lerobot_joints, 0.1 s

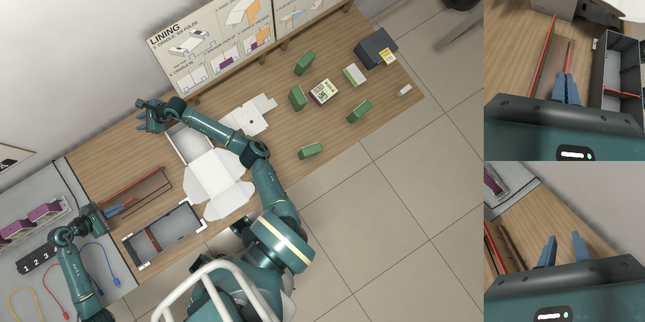R joints 50 27 -32 67 -112 60 -34, 674 -181 133, 53 54 -65, 71 -70 -1, 29. L joints 50 28 -44 74 -85 86 -72, 512 90 118, -16 -71 -68, -98 21 0, 2. Torso joints 414. Base. Camera 192 -206 1267, 10 -11 -99, -74 -67 0
{"right_j1.pos": 49.5, "right_j2.pos": 26.9, "right_j3.pos": -32.4, "right_j4.pos": 66.6, "right_j5.pos": -111.5, "right_j6.pos": 60.2, "right_j7.pos": -34.3, "right_grip.pos": 27, "left_j1.pos": 50.1, "left_j2.pos": 28.2, "left_j3.pos": -43.9, "left_j4.pos": 74.2, "left_j5.pos": -85.4, "left_j6.pos": 85.8, "left_j7.pos": -71.9, "left_grip.pos": 2, "t1.pos": 413.8, "forward.pos": 0.0, "left.pos": 0.0, "turn_left.pos": 0.0}

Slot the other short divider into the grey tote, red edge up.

{"right_j1.pos": 49.6, "right_j2.pos": 26.8, "right_j3.pos": -32.5, "right_j4.pos": 66.5, "right_j5.pos": -111.5, "right_j6.pos": 60.2, "right_j7.pos": -34.4, "right_grip.pos": 27, "left_j1.pos": 48.8, "left_j2.pos": 29.5, "left_j3.pos": -43.5, "left_j4.pos": 82.8, "left_j5.pos": -88.5, "left_j6.pos": 80.0, "left_j7.pos": -59.1, "left_grip.pos": 0, "t1.pos": 413.8, "forward.pos": -0.1, "left.pos": -0.1, "turn_left.pos": 0.0}
